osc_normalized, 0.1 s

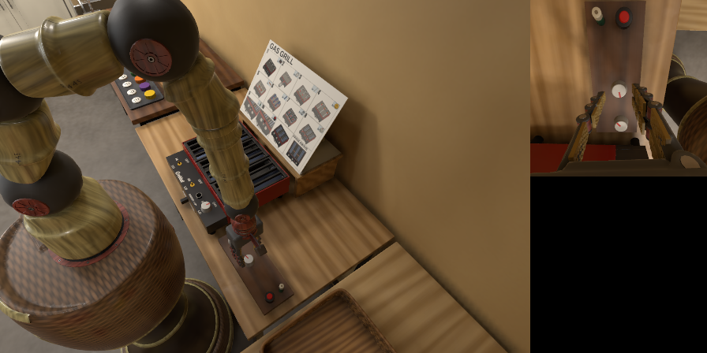R 320 -232 77, 1 -1 -100, -98 18 -1, 50. Base. Camera 79 -542 946, 45 43 -78, 69 -72 0

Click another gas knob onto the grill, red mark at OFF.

[0.000, 0.000, -0.037, 0.000, 0.000, 0.000, 0.25, 0.000, 0.000, 0.000]
